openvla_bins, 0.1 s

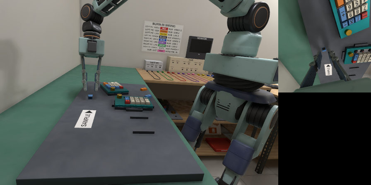R -194 -26 643, -3 100 4, 95 2 32, 27. Camera 253, 10 -95 -29

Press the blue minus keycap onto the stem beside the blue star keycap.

129 128 127 141 127 133 49
